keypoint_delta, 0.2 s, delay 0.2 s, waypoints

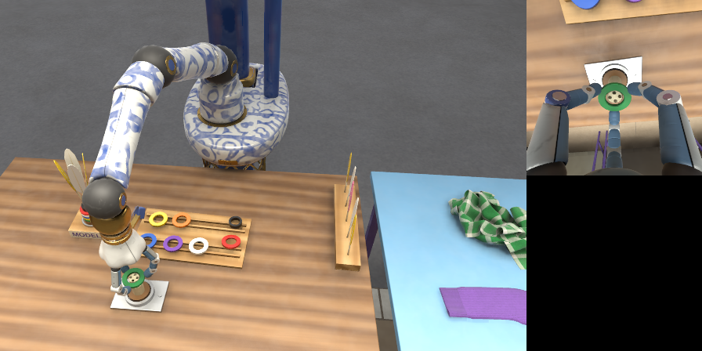R -286 800 514, -1 100 0, 74 1 -67, 45, tips 0 -29 146, 26 15 146, -27 16 146. Base. Camera 885, 0 69 72, 100 -1 0

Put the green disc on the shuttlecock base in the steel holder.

R500541500512499491490499510t500504498i495497498m505497498 B501499500
